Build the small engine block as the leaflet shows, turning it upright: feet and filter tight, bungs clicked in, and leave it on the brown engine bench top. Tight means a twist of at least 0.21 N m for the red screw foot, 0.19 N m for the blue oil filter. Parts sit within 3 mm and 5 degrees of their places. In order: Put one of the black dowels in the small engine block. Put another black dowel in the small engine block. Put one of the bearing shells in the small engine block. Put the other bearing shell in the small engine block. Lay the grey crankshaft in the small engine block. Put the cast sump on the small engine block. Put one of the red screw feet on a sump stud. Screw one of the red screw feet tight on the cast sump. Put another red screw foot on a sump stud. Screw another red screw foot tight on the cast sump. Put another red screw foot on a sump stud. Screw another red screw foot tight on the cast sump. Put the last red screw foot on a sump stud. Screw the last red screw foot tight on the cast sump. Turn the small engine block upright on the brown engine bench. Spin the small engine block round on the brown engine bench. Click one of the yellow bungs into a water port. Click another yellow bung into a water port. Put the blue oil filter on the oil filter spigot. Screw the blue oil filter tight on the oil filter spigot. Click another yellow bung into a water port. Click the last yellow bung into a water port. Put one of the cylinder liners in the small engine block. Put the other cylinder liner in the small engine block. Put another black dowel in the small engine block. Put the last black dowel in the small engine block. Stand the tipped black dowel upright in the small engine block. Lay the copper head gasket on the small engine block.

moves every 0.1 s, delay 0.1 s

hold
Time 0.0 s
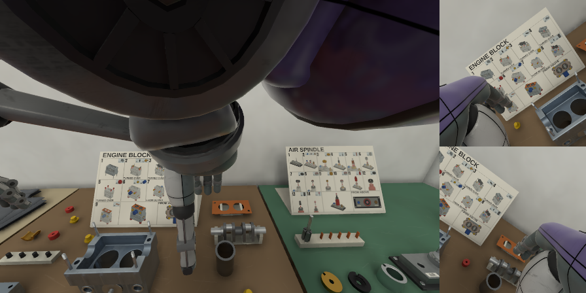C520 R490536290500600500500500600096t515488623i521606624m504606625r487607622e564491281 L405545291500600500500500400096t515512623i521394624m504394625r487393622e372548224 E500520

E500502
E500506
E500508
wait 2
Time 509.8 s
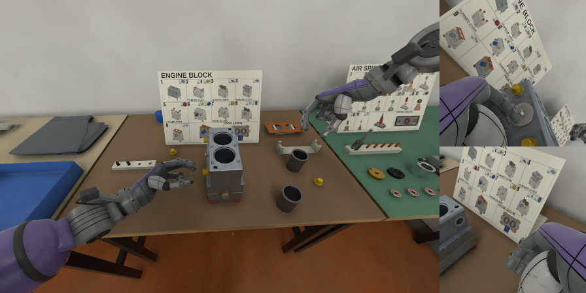C545 R564559331471590466459521589038t515520624i524573625m506574625r490540566e616522259 L478578308600495506505482402036t515479624i524428625m506428625r490460566e381565228 E500545

R514492507513488493500
R514492507513488493500
R513493507513487493500
R514493506513487493500
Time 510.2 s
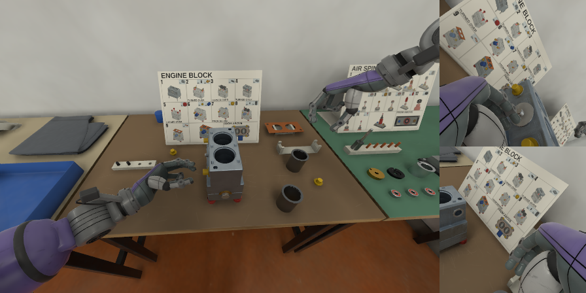C545 R571556335488598482443508582038t515520624i524573625m506574625r490540566e617521257 L478579308600495506505482402036t515479624i524428625m506428625r490460566e381565228 E500545

R514493506512488493500
R512494506511489494500
R509496504509491495500
R506497502506495497500
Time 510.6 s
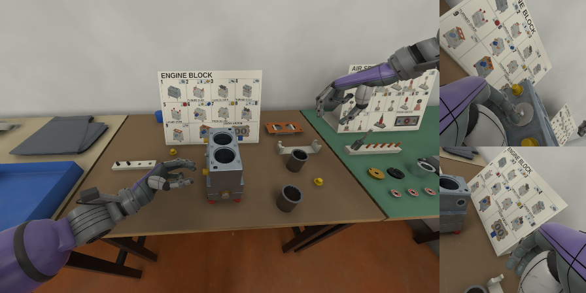C545 R576553338498600497431501572038t515520624i524573625m506574625r490540566e618522256 L478579308600495506505482402036t515479624i524428625m506428625r490460566e381565228 E500545

R503498501503498498500
hold
hold
B501500500
R500500500 B507504501
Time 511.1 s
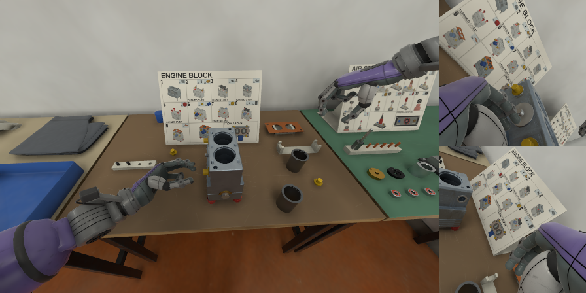C545 R577553339500600500429500571038t515520624i524573625m506574625r490540566e618522255 L478579308600495506505482402036t515479624i524428625m506428625r490460566e381565228 E500545

B518511503
B531519505
B541526506
B548530508
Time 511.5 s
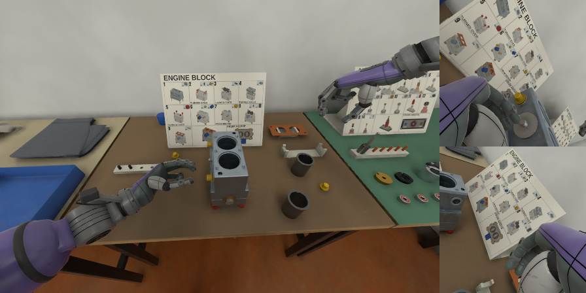C545 R577553339500600500430500571038t515520624i524573625m506574625r490540566e617522256 L478578308600495506505483402036t515479624i524428625m506428625r490460566e381566229 E500545

B550532508
B548530508
B544527507
B536522506
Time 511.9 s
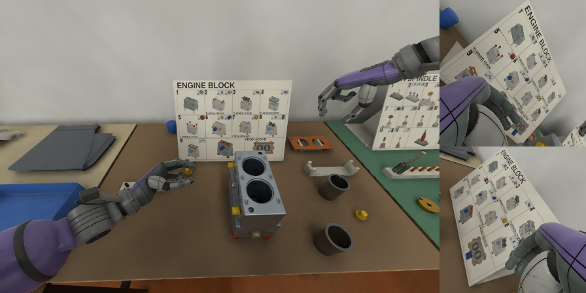C545 R577553338500600500430500571038t515520624i524573625m506574625r490540566e617522257 L478579308600495506505482402036t515479624i524428625m506428625r490460566e380565230 E500545

B526516504
B512508502
L502499497501500500500
hold
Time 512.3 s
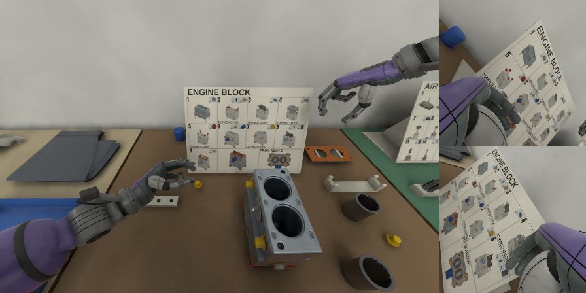C545 R577553338501600499430501571038t515520624i524573625m506574625r490540566e618521254 L478579308600495506505482402036t515479624i524428625m506428625r490460566e382565227 E500545

hold
hold
hold
hold
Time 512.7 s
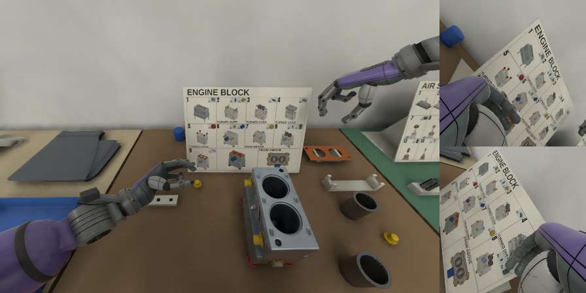C545 R577553339500600500430500571038t515520624i524573625m506574625r490540566e618522255 L478579308600495506505483402036t515479624i524428625m506428625r490460566e381566228 E500545

hold
hold
L498500503501501502500t500501500i500498500m500498500
L495500507502502504500t500507500i500493500m500493500
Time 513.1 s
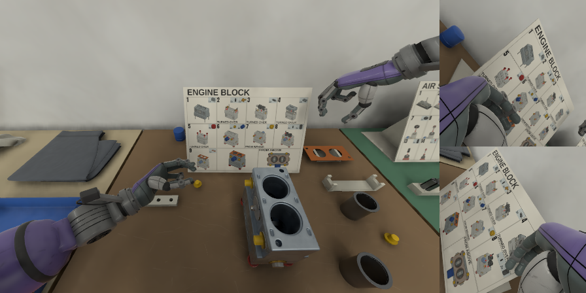C545 R577553339500600500430500571038t515520624i524573625m506574625r490540566e618522255 L478579308600495506505483402036t515479624i524428625m506428625r490460566e381566228 E500545

L491501514504505508500t500512500i500487500m500488500
L487501519506506512500t500514500i500486500m500486500
L483501523507507514500
L482501523507507515500
